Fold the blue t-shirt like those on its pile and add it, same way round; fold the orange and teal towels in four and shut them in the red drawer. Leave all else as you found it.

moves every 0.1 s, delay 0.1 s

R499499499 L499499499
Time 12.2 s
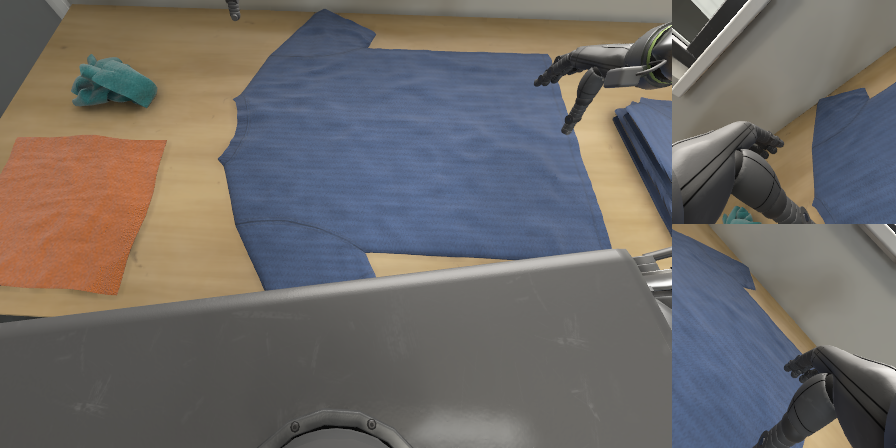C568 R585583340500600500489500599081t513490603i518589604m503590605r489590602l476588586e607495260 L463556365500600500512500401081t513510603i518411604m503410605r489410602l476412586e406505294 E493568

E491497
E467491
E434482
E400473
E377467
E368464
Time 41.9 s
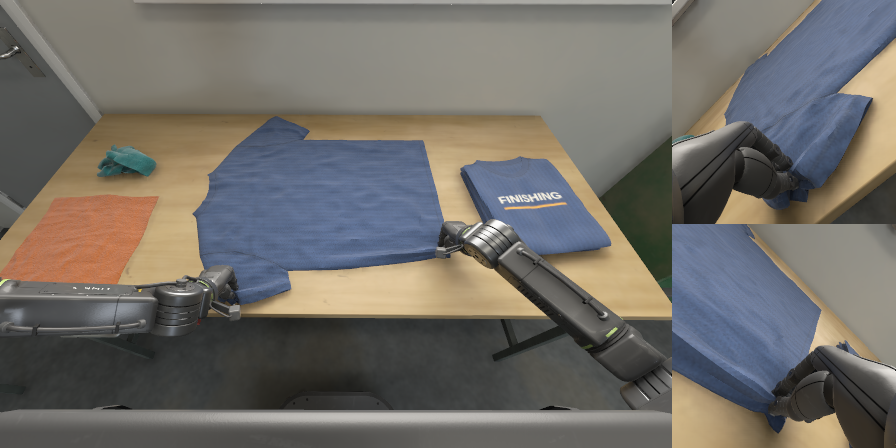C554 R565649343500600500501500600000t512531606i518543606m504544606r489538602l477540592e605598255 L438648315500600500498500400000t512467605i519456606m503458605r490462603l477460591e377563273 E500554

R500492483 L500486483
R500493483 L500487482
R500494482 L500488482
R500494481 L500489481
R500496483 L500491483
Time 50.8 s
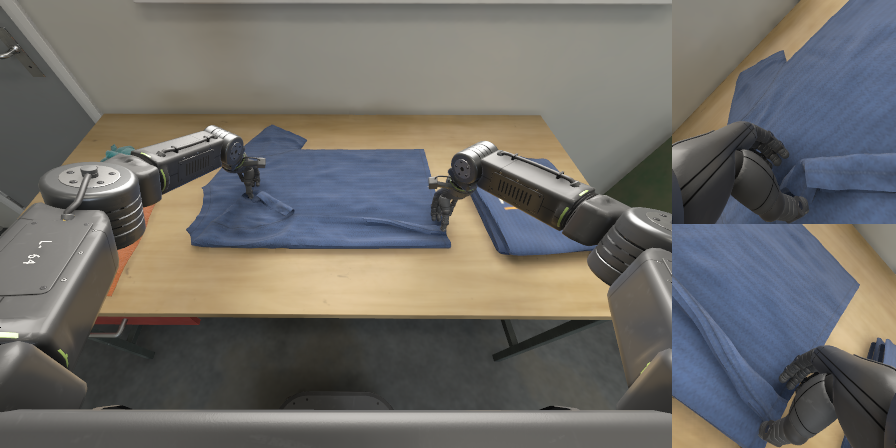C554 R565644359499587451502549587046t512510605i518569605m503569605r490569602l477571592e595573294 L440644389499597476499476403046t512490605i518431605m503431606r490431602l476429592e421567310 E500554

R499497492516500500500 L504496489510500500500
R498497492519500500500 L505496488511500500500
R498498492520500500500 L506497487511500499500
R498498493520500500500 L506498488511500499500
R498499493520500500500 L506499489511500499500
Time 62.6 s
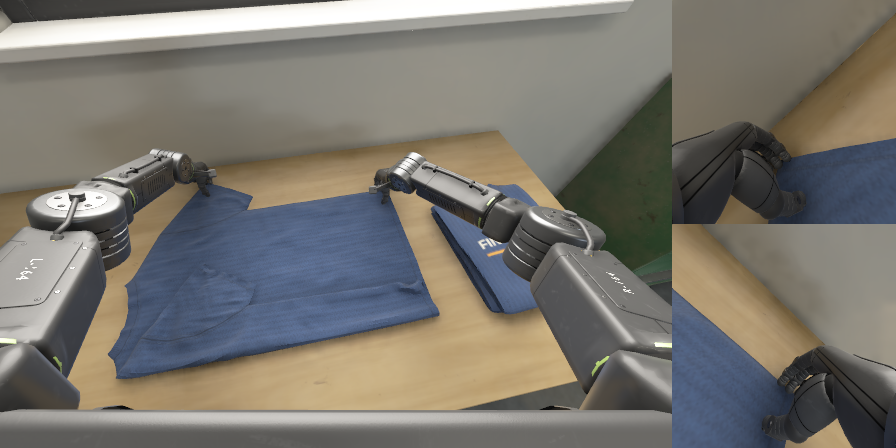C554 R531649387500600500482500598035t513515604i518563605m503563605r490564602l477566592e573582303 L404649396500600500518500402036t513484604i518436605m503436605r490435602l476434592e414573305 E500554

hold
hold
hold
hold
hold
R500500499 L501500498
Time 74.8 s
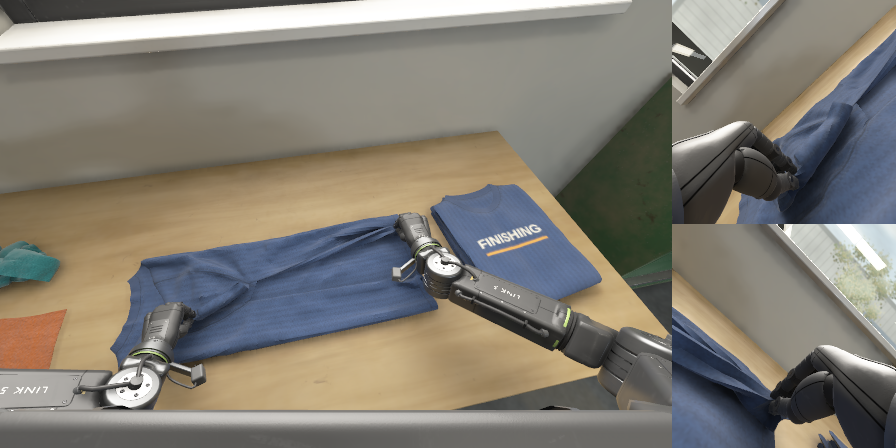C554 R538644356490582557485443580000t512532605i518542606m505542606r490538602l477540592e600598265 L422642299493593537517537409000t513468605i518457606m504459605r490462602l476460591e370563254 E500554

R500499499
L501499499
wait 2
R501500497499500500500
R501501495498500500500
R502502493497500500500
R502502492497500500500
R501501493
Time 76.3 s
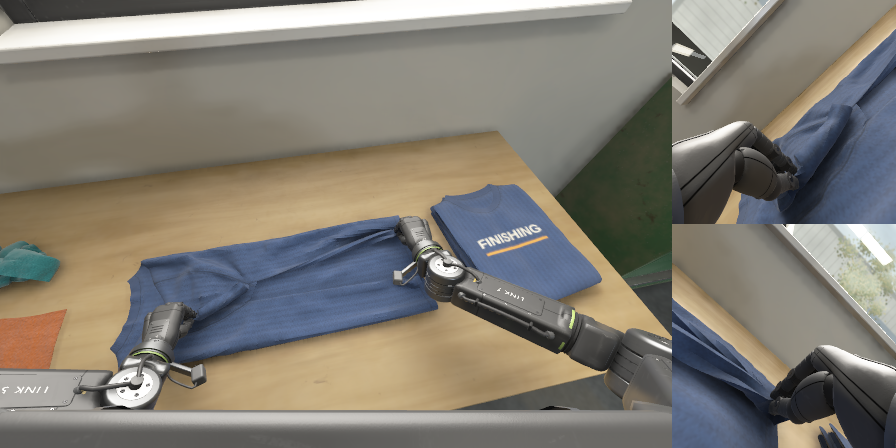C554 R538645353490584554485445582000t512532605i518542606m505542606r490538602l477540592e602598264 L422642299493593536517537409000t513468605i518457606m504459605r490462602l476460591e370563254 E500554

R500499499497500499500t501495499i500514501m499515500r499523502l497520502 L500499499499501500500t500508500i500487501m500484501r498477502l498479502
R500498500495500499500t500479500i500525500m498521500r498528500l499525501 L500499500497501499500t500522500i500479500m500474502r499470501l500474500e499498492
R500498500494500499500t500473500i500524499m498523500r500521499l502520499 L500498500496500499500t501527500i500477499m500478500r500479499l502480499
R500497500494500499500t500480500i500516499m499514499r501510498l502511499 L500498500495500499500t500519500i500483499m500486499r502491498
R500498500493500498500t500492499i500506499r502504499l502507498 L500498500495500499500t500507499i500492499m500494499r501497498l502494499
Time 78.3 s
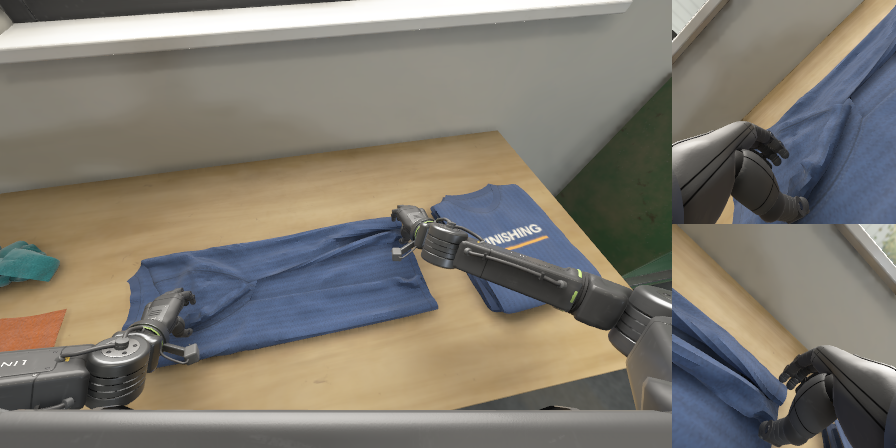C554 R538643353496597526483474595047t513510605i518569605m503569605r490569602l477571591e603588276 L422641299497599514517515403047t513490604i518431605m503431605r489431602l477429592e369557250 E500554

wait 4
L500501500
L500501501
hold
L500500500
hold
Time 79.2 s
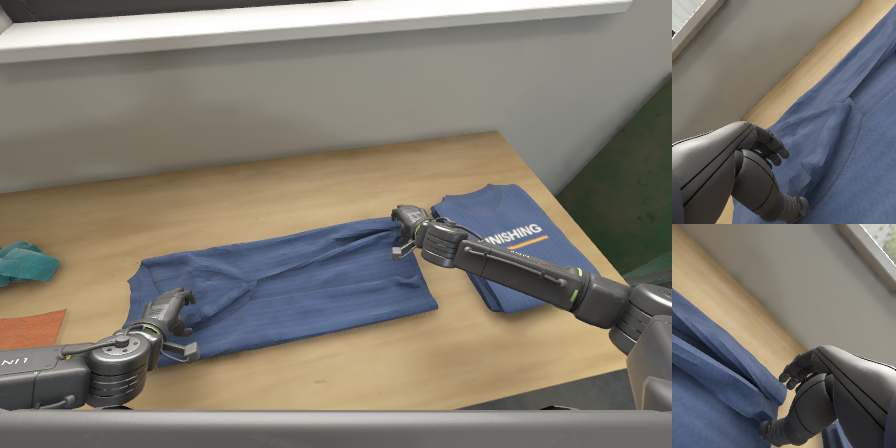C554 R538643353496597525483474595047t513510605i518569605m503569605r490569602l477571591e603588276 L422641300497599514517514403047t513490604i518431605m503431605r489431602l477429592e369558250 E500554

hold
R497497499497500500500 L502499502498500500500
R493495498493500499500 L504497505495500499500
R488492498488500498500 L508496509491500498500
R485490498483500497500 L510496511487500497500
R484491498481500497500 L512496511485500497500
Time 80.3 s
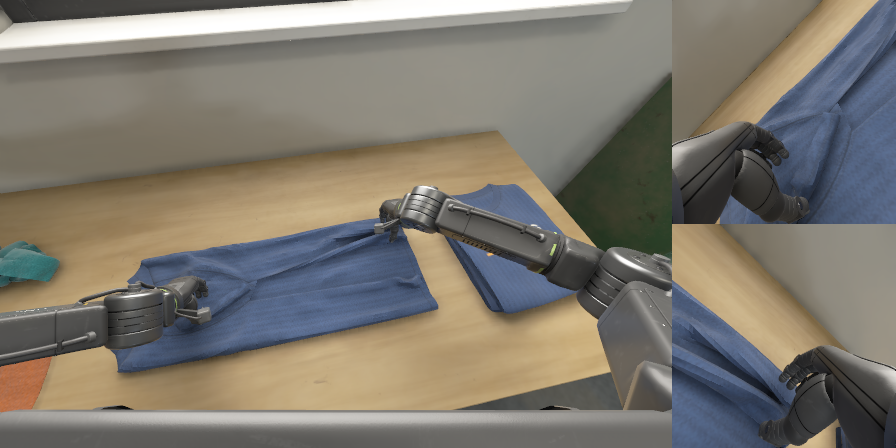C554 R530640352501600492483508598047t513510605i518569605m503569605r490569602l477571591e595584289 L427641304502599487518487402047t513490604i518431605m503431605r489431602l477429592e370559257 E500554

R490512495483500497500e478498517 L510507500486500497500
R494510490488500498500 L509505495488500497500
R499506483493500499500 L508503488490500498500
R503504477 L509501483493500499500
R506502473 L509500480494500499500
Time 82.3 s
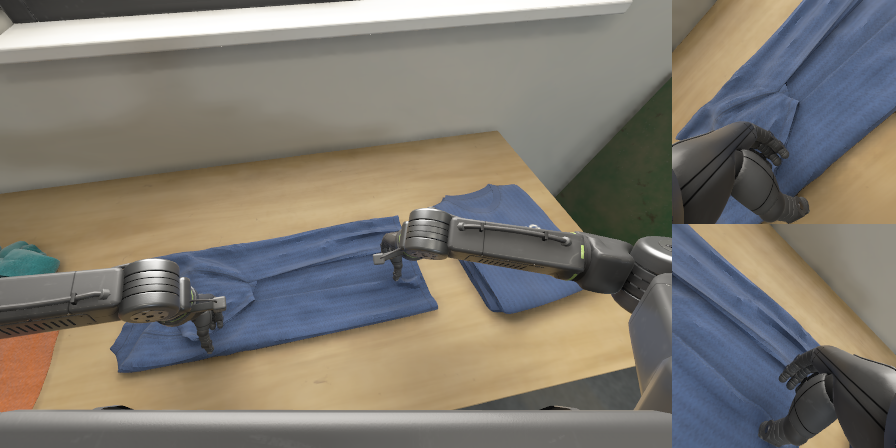C554 R529638325504597474483526595047t513510605i518569605m503569605r490569602l477571591e601577287 L439636289509585448515448416047t513490604i518431605m503431605r489431602l477429592e372559265 E500554

hold
hold
B499502499
B496508497
B492518493
B488527489
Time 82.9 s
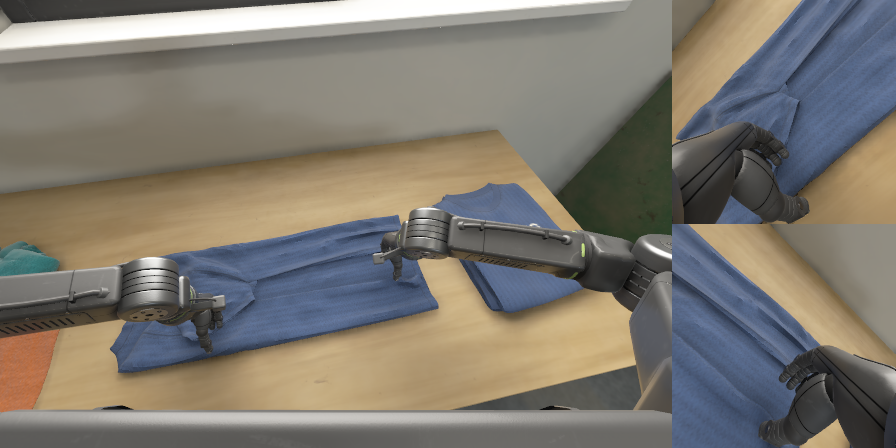C554 R528638325504596474483526595047t513510605i518569605m503569605r490569602l477571591e600576287 L438636289509585448515447417047t513490604i518431605m503431605r489431602l477429592e371559264 E500554

B484536486
B480544483
B478551480
B476556477
B474560476
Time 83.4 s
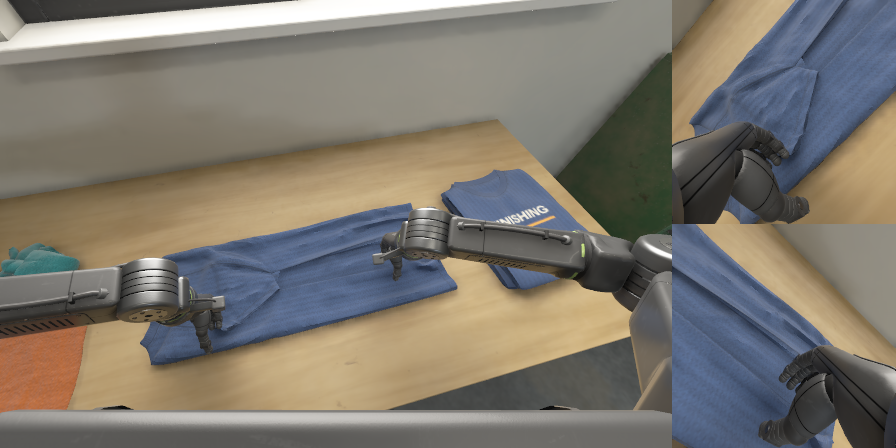C554 R528638325504597474483526595047t513510605i518569605m503569605r490569602l477571591e601576288 L438636289509585448515447416047t513490604i518431605m503431605r489431602l477429592e372559264 E500554

B472562475
B472563475
B473563475
B474562475
B474559476
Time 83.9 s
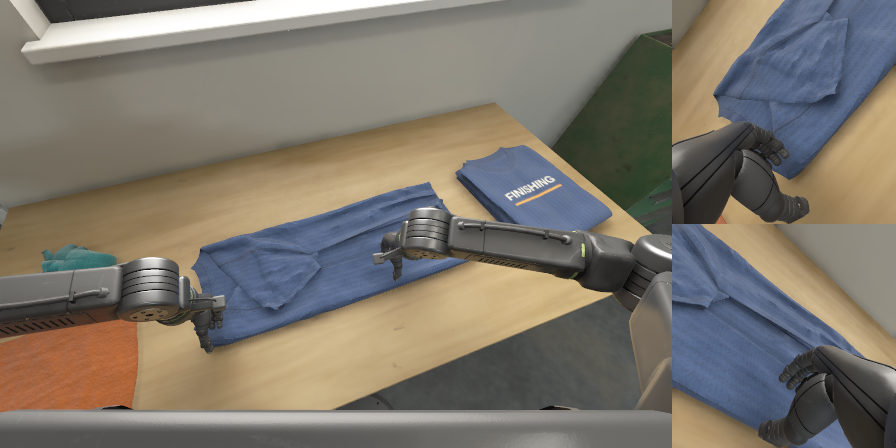C554 R529638325504597474483526595047t513510605i518569605m503569605r490569602l477571591e601577288 L439636289509585448515447416047t513490604i518431605m503431605r489431602l477429592e372559265 E500554

B476554478
B479548481
L502499499500500500500 B482541484
B485533487
B489524491
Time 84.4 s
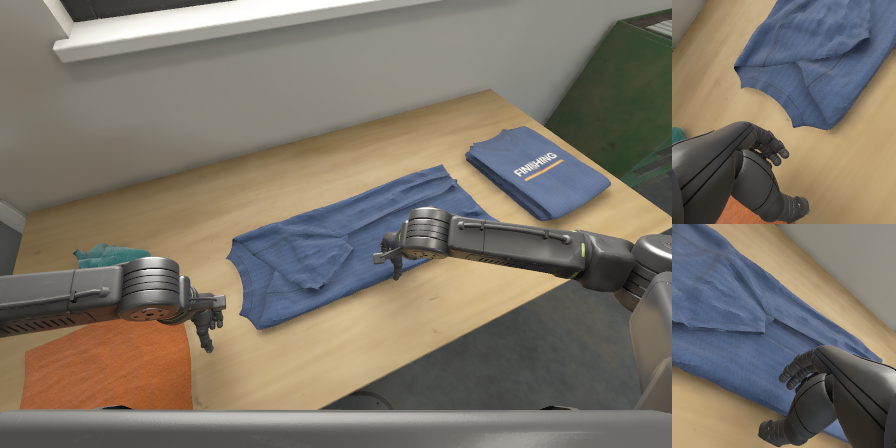C554 R529638326505597474483526595047t513510605i518569605m503569605r490569602l477571591e602577288 L439636289509585448515447416047t513490604i518431605m503431605r489431602l477429592e373559265 E500554

B494514494
B498505498
hold
hold
hold
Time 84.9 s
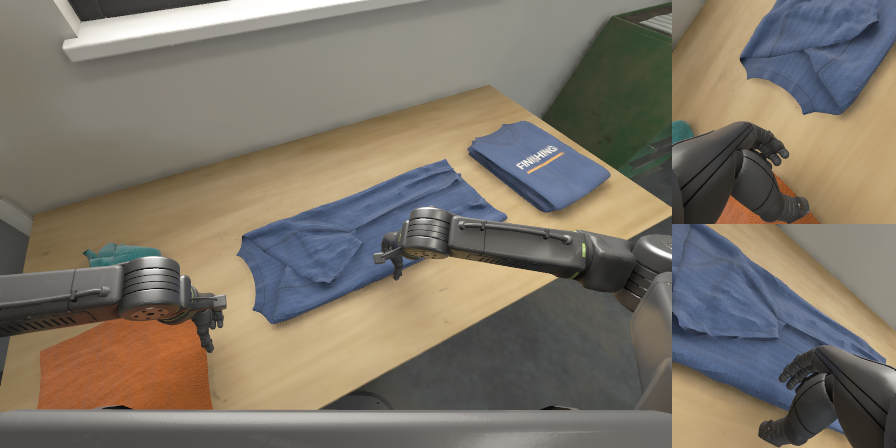C554 R529638325504596474483526595047t513510605i518569605m503569605r490569602l477571591e602576288 L439636289509585448515447417047t513490604i518431605m503431605r489431602l477429592e373559265 E500554

hold
R495499497501496500500t500501500r500498500l500498500 L500500503501503499500t500499500r500502500l500502500
R491500496501492501500t500508499i500496500m500498499 L501500509502506499500t500492500i500504500m500502500
R484500494501487502500t500502500i500498500m500498500 L503500517504510498500t500498500i500502500l500500499
R479500491501482503500t500508499i500495500m500497500 L503499522506513497500t500492499i500504500m500502500l500500499
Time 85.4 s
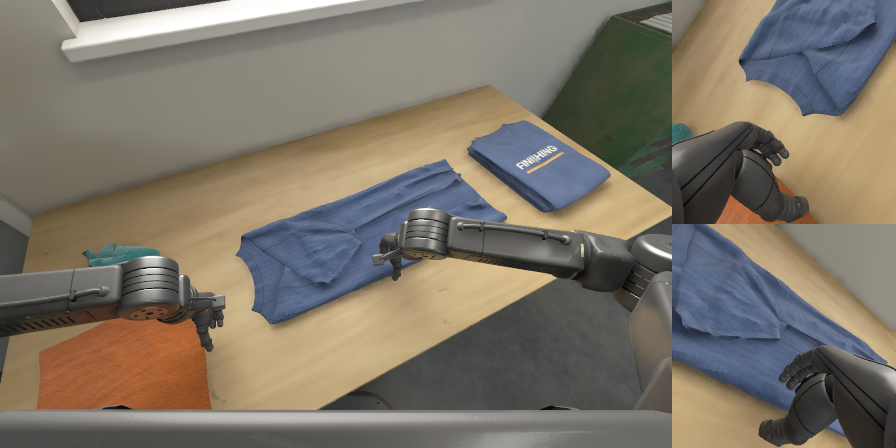C554 R528638325505597475480526595044t513511605i518568605m503569605r490568602l477569591e601577288 L439636290509585448513448416044t513489605i518432605m503431605r489432602l477431592e373559265 E500554

R475499490502479503500t500498500i500500501m500499500 L503499525507515497500t500502500i500500501
R473499489502477504500 L503500526507516496500
R472499489502477504500i500501500 L504500527507516496500i500499500
R472499489502477504500 L503500527507516496500l500500501
R473499489502477504500 L503500528508516497500
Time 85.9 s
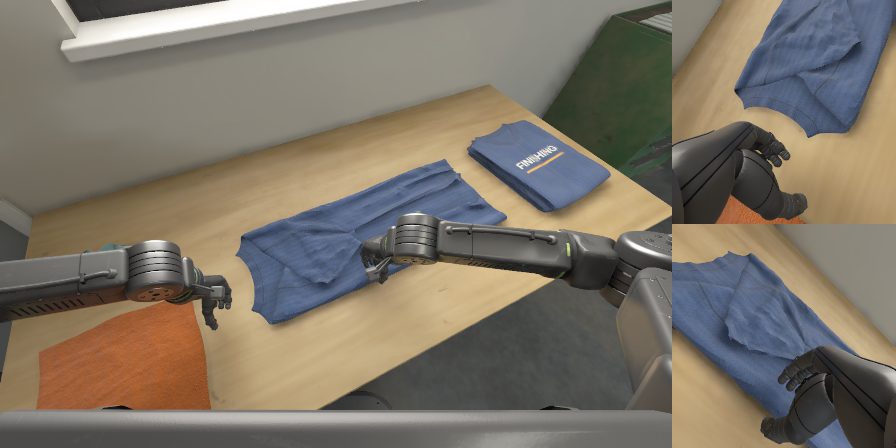C554 R518638322508597479454522586041t513513604i518566606m503566605r490567602l477569591e598578290 L440636300503589454493454411041t513487605i518433606m503433605r489433602l477431591e373559267 E500554

R473500489502477504500 L503500527508516497500
R473500489502477504500 L503500527508517497500
R472500489502477504500e485498513 L503500527507517496500
R473499489502477504500 L503500527507517496500
R473499489502477503500 L504500527507516496500
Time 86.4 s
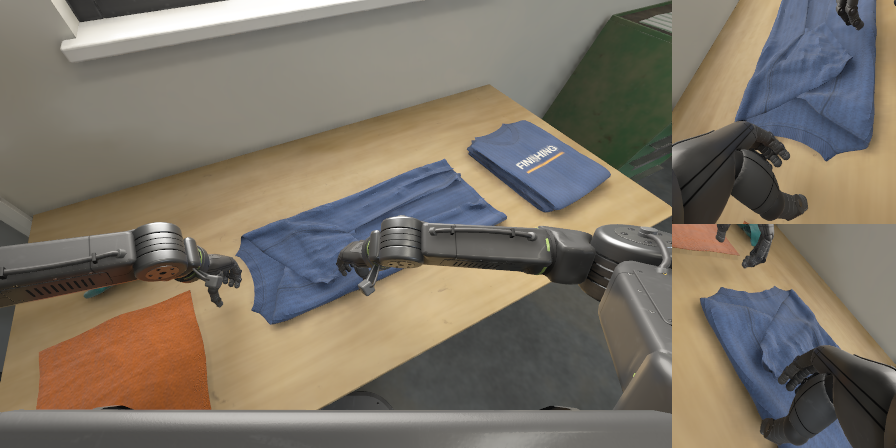C554 R507638318509598484428517567041t513512604i518566605m503566605r490567602l477569591e593579294 L441637311497593463471464412042t513488605i518433605m503433605r489433602l477431592e375559271 E500554

R473499489502477503500 L504499527508516496500e506499512
R473500489501477503500 L503499527508516496500e506496513
R473499489501477504500 L503499527508516496500e507499513
R473499489502477504500 L502500527507516497500e507500513
R473499489502477504500 L502500527507516497500
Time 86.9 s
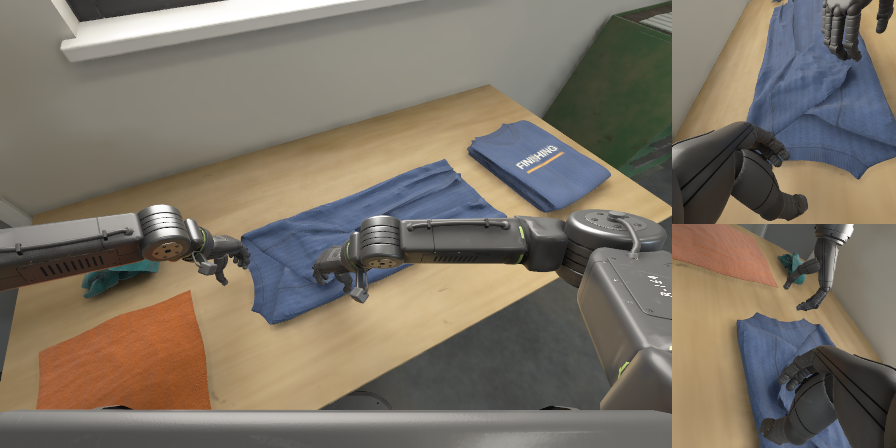C554 R496638314509599489410513541041t513512604i518566605m503566605r490567602l477569591e586578299 L442637323495596473449474418042t513488605i518433605m503433605r489433602l477431592e377558275 E500554

R473499489502477504500 L503500527507517497500
R473500489502477504500 L503500527508517496500
R473500489502477504500 L503500527508516496500
R473499489502477504500 L503500527508516496500
R474499490502477504500 L503500527507516497500
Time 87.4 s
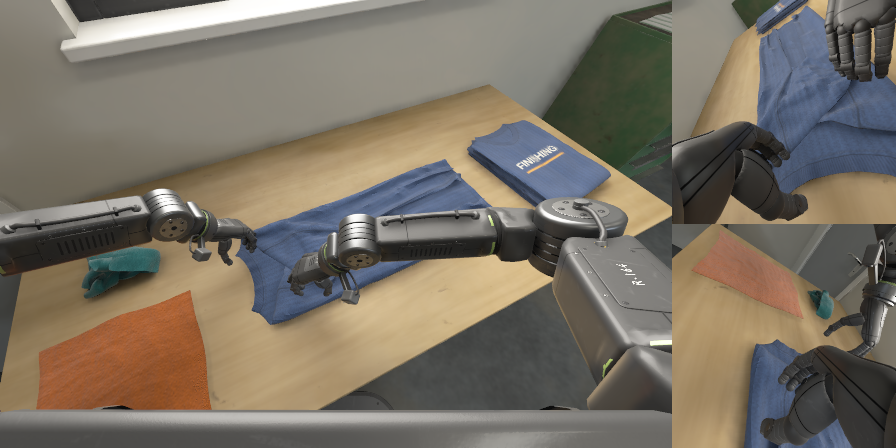C554 R484638310507600494401507510041t513512604i518566605m503566605r490567602l477569591e577577304 L443638334495598483430485430042t513488605i518433605m503433605r489433602l477431592e380559279 E500554

R474499489502477504500 L503500527507517497500
R474499489502477504500 L503499527507517497500
R473499489502478504500 L503499527508517496500
R474499489502478504500 L503500526508516496500
R477499491501481503500 L503500523507514497500
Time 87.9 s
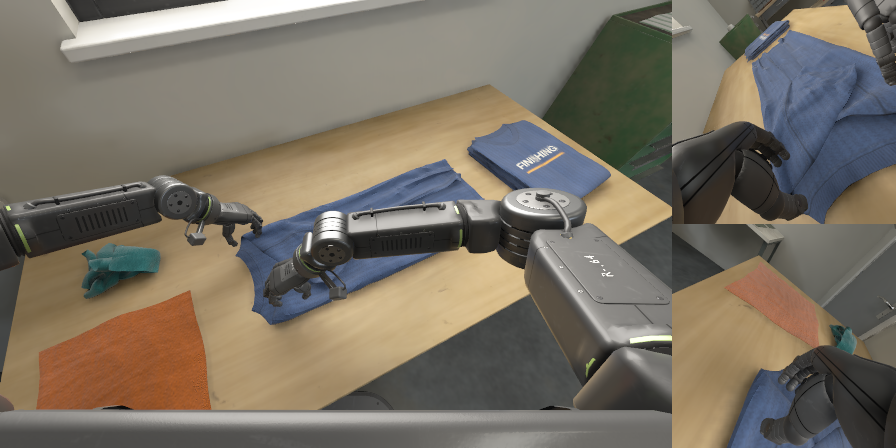C554 R473638307503600499402503479041t513512604i518566605m503566605r490567602l477569591e566577308 L444638346497600493416494447042t513488605i518433605m503433605r489433602l477431592e384561285 E500554

R482499492501485503500 L502500518505511498500
R489499495501490502500 L502499511
L502499504502503499500
hold
R501500498
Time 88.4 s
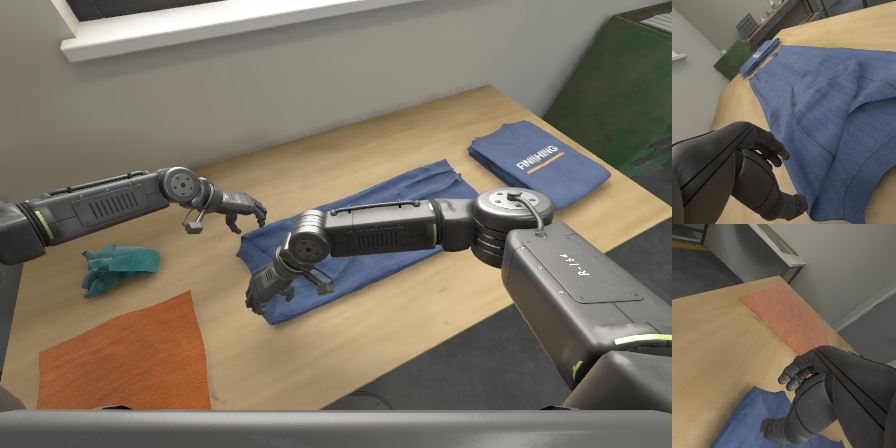C554 R466638304500600500408500460041t513512604i518566605m503566605r490567602l477569591e559578309 L445638353500600500409500459042t513488605i518433605m503433605r489433602l477431592e387565287 E500554

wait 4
R502500499
hold
hold
hold
R501502500 L501503499
R502506500 L501506499
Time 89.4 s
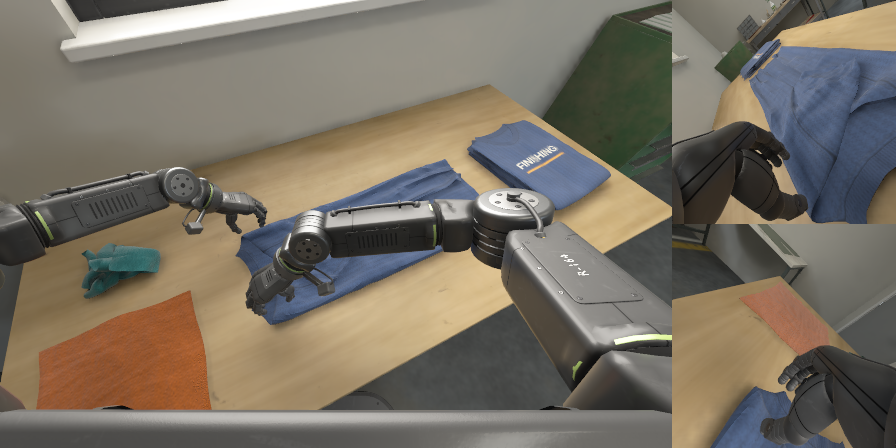C554 R467638304500600500409500459041t513512604i518566605m503566605r490567602l477569591e559578309 L445638353501600500409501459042t513488605i518433605m503433605r489433602l477431592e387565287 E500554

R502512500 L502512499500501501500e505503505
R502516500500500499500e496505498 L503516498
R502518501 L503519498
R502518501 L503519498
R501517501 L502517497
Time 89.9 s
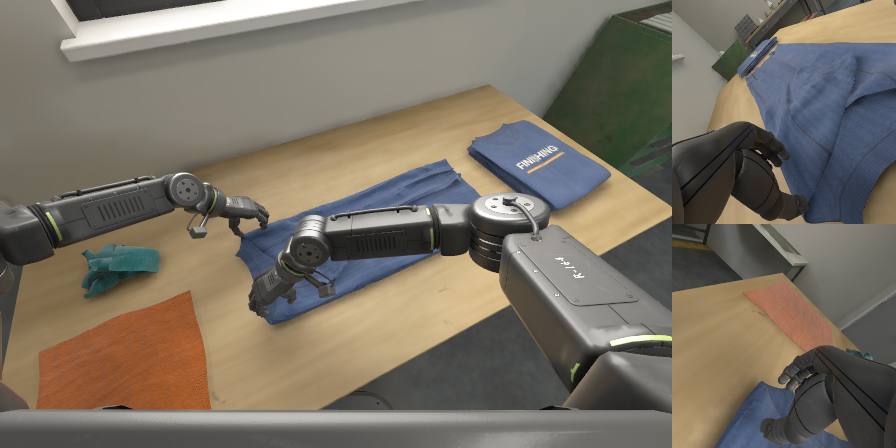C554 R467643305500600500409500459041t513512604i518566605m503566605r490567602l477569591e558580308 L445643353500600500408500460042t513488605i518433605m503433605r489433602l477431592e388566289 E500554

R501513500500500500500 L503513497
R501508500
hold
L501500499
hold
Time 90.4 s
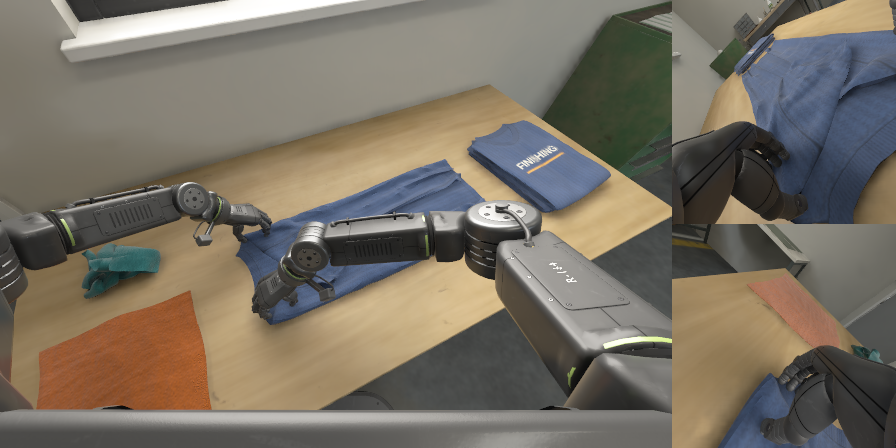C554 R467648305501600500409501459041t513512604i518566605m503566605r490567602l477569591e557582307 L446648352500600500408500460042t513488605i518433605m503433605r489433602l477431592e390569289 E500554

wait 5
R501500499 L502499499
R501501499 L502501499
L501502499
R501501499 L501503499
L501503499
R501501499 L501503499
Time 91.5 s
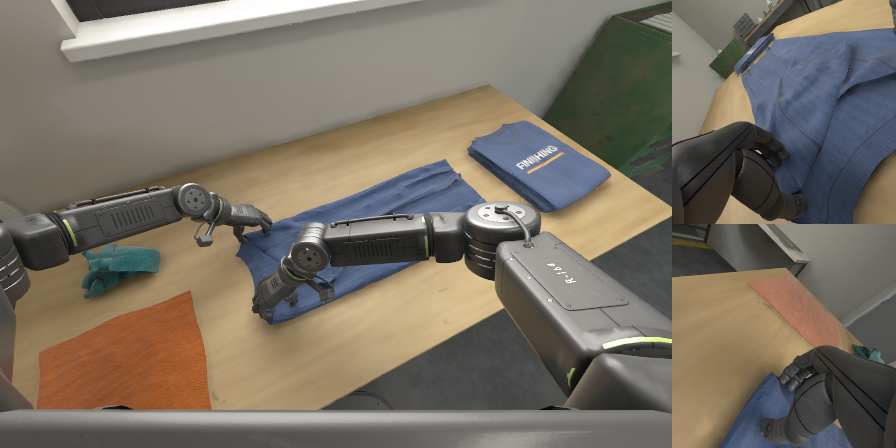C554 R467649305501600500409501459041t513512604i518566605m503566605r490567602l477569591e557583307 L446649352500600500408500460042t513488605i518433605m503433605r489433602l477431592e390570289 E500554

L501503499
R501501499 L501503499
L501503499499500501500r500500501
R501501499
hold
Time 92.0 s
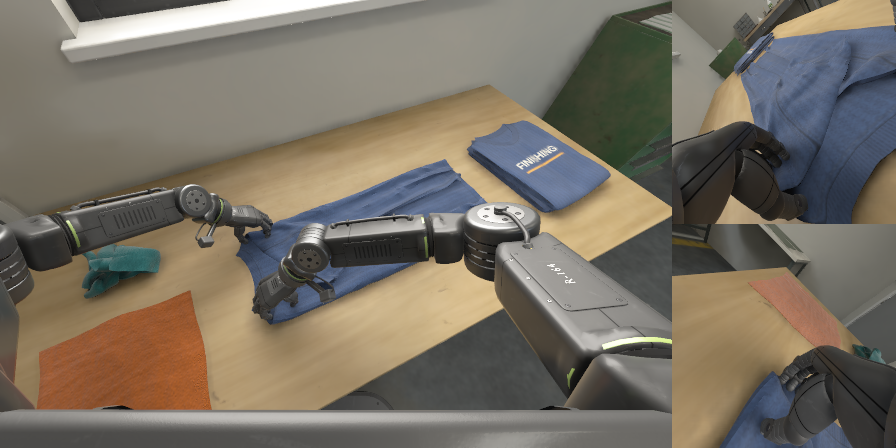C554 R467649305501600500409501459041t513512604i518566605m503566605r490567602l477569591e557583307 L446650353500600500408500460041t513488605i518434605m503434605r489432602l477431592e391570290 E500554

L500501498
R500501499 Lm500499501r500501500
L500502498
hold
R501500499
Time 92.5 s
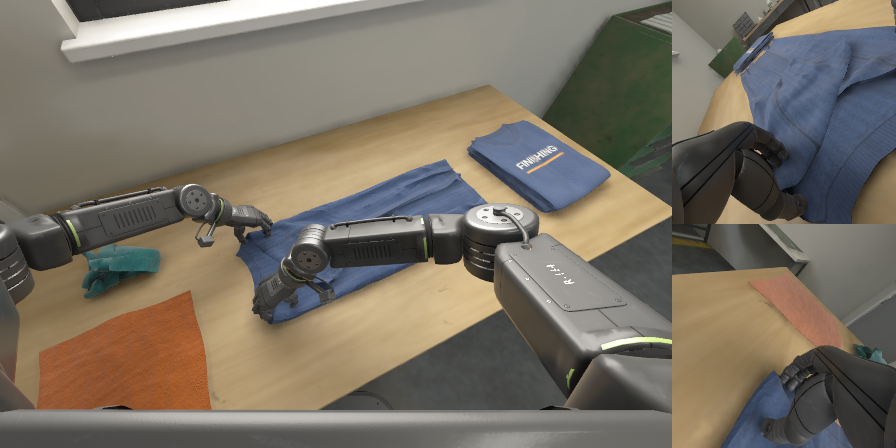C554 R467650305501600500409501459042t513512604i518566605m503566605r490567602l477569591e557583306 L446650353500600500408500460042t513488605i518434605m503434605r489432603l477431592e391570290 E500554

hold
Li500499501r501501499
Lm501499501
hold
Li500499500r500501500
hold
Rt500503500i500497500m500498500r500497500l500496500 Lt500497500i500504499m500503500r499503500l500501500
R501501499t500505500i500495500m500496500r500495500l500494500 Lt500495500i500505500m500505500r499505500l500503500
Ri500495500m500496500r500495500l500494500 Li500506500
Rt500504500i500495500m500496500r500495500l500494500 Lt500495500i500505500m500505500r500505500l500503500
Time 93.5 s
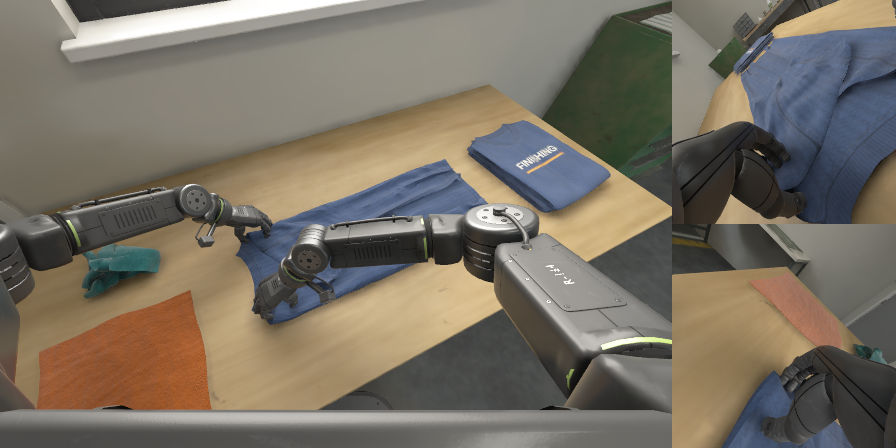C554 R467650305501600500409501459036t513514604i518563605m503564605r490564602l477564591e557583306 L446650353500600500408500460036t513485605i518436606m504436605r489436602l477433592e391570290 E500554

Rt500504500i500495500m500496500r500495500l500494500 Lt500496500i500506500m500505500r500505500l500503500
R500501499t500504500i500495500m500496500r500495500l500495500 Lt500496500i500506500m500505500r500505500l500503500
Rt500505500i500495500m500496500r500495500l500495500 Lt500496500i500506500m500505500r500505500l500503500
Rt500505500i500495500m500496500r500495500l500495500 Lt500496500i500507500m500505500r500505500l500504500
R500501500t500505500i500495500m500496500r500495500l500495500 Lt500495500i500507500m500505500r500505500
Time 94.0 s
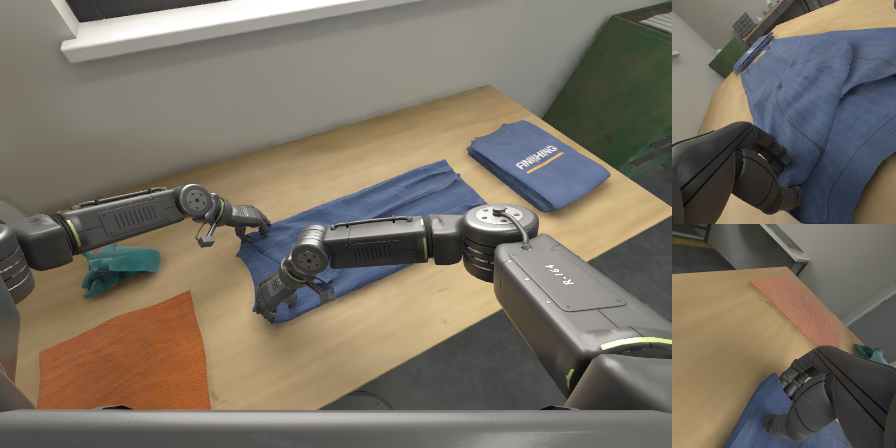C554 R467650305501600500409501459027t512517605i518556605m503558605r490556602l476556591e556583306 L446650353500600500408500460024t513479605i518442606m504442605r489443602l477437592e391570290 E500554

Rt500506500i500495500m500496500r500495500l501495500 Lt500495500i500507499m500505500r500505500l500504500
R500502500t500506500i500495500m500496500r500495500l501495500 Lt500495500i500508499m500505500r500505500l500505500
Rt500507500i500494500m500496501r500495500l500496500 Lt500495500i500508499m500505500r500505500l500505500
Rt500507500i500494500m500496501r500494500l500496500 Lt500494500m500505500r500505500l500506500
R500501499t500508499i500494500m500495500r500494500l500496500 Lt500494499i500507499m500505500r500505500l500506500
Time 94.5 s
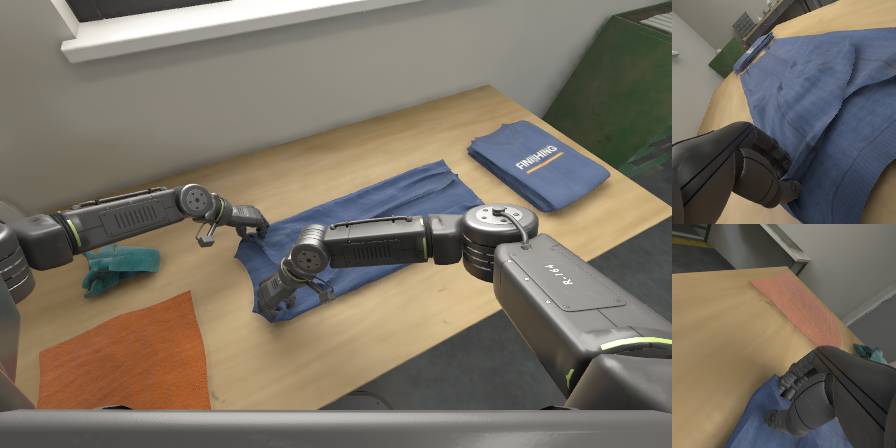C554 R467650305501600500409501459016t512521605i518548606m503552606r490549602l477549591e556583307 L446650353500600500408500460011t513473605i518450606m504449605r489451602l477444592e391570290 E500554

Rt500503499i500493499m500494499r500494500l500496500 Lt500493499i500507499m500505500r500505500l500506500
Ri500493498m500494499r500494500l500495500 L499503499500500500500t500493499i500507499m500505500r500505500l500506500
Ri500493498m500495500r500494500l500495500 Li499506499m500505500r500505500l500506500
Rm500495500l500495500 Lt500494500i499506499m500505500r500506500l500506499
R501502499m500495500 L499502498i499502500m500506500l501507499
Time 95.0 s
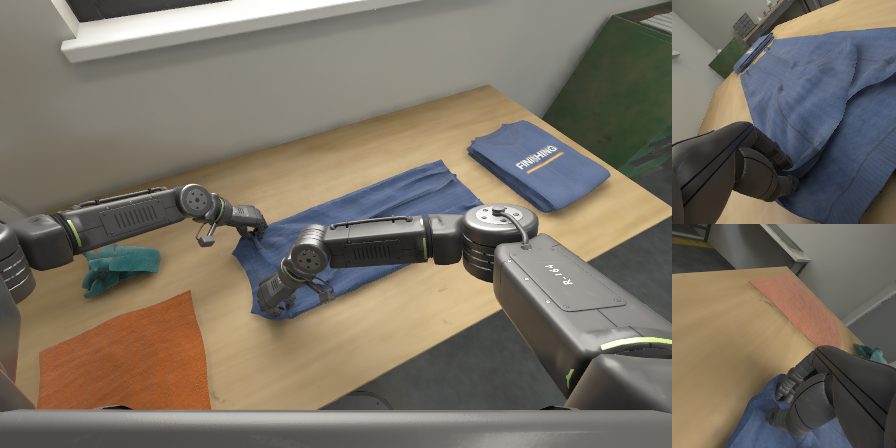C554 R467650305501600500409501459007t512523605i518541605m503544605r490540603l476542592e556583307 L446650353500600500408500460001t513469605i518455606m503455606r489458603l476454592e391570290 E500554

Rm500495500 Lt500490497i499506498m500503499
Rt501510498i499495498m500499499 Lt502474489i499515494m501508496
Rt503524492i498488494m500496497 Lt505463479i498522489m501512493
R500501499t505535484i497482490m501493495 Lt506461476i499524488m501513493
R500501499t505535482i497481489m501492495
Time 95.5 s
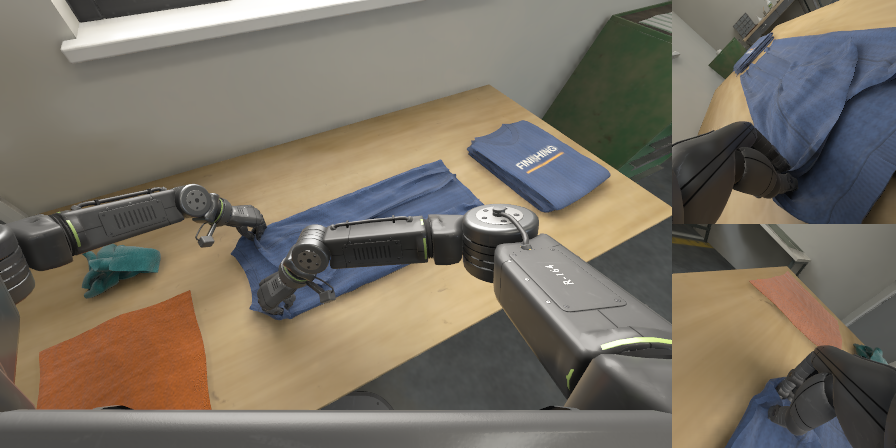C554 R467650305501600500409501459000t512527604i517539604m503540604r490538603l476540592e556583306 L446650353500600500408500460000t512467605i516456606m504457606r489462602l477460591e391570290 E500554

Lt506462477
Li497523488
Rt505534482m501491495 L500502499
hold
R501502499
